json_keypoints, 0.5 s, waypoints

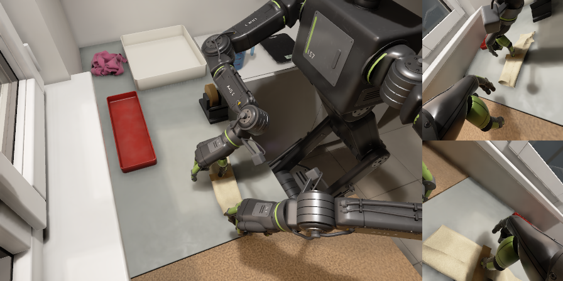R 483 116 35, 10 -1 -100, 99 -9 10, 42, tips 15 8 125, 15 85 125, 6 44 74, -10 40 66, -21 39 59. L 436 307 63, 0 -1 -100, -70 72 0, 62, tips 15 -8 124, 24 -85 126, 6 -85 125, -10 -40 66, -21 -39 59. Base. Camera 638 548 743, -23 -60 -77, -94 35 1
{"right": {"points": [471.7, 117.5, 154.4, 452.9, 119.0, 32.0, 514.0, 113.8, 38.0], "thumb": [14.8, 7.6, 124.9], "index": [15.2, 84.9, 125.5], "middle": [6.2, 43.6, 73.9], "ring": [-9.6, 40.2, 65.8], "little": [-21.1, 38.6, 59.2]}, "left": {"points": [436.1, 307.2, 183.4, 407.8, 335.9, 63.2, 464.9, 277.1, 63.6], "thumb": [15.1, -8.3, 124.2], "index": [24.1, -85.1, 125.6], "middle": [6.4, -85.4, 124.8], "ring": [-9.6, -40.5, 65.8], "little": [-21.3, -38.8, 59.1]}, "base": [0.0, 0.0, 0.000]}

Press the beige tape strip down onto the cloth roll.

{"right": {"points": [470.7, 118.2, 151.2, 452.5, 119.4, 28.6, 514.0, 114.1, 35.1], "thumb": [14.7, 7.8, 124.9], "index": [15.2, 84.9, 125.3], "middle": [6.2, 42.8, 73.1], "ring": [-9.7, 40.2, 65.5], "little": [-20.9, 38.6, 59.2]}, "left": {"points": [436.1, 307.0, 183.5, 407.6, 335.9, 63.3, 464.9, 276.9, 63.7], "thumb": [15.1, -8.2, 124.2], "index": [24.1, -85.3, 125.6], "middle": [6.4, -85.6, 124.8], "ring": [-9.7, -40.7, 66.1], "little": [-21.1, -38.8, 59.2]}, "base": [-0.2, 0.2, 0.000]}
